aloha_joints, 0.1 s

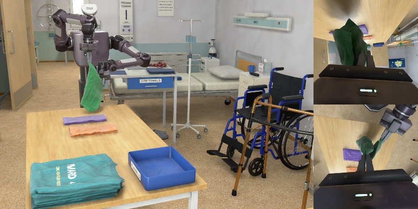R joints 137 5 -133 70 -71 53 135, 576 -94 1190, 5 -1 -100, -19 98 -2, 3. L joints 61 36 -87 117 -3 -70 74, 551 -6 1017, 87 -19 -46, 29 95 15, 4. Torso joints 760. Base. Camera 2888 -459 1530, -90 33 -27, 34 94 0
[1.067, 0.625, -1.520, 2.043, -0.044, -1.228, 1.298, 0.04, 2.388, 0.094, -2.330, 1.229, -1.248, 0.919, 2.359, 0.02, 0.760, 0.000, 0.000, 0.000]

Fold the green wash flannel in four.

[0.848, 0.633, -1.152, 2.067, -0.431, -1.175, 1.271, 0.00, 2.403, 0.098, -2.341, 1.256, -1.218, 0.909, 2.265, 0.00, 0.760, 0.000, 0.000, 0.000]
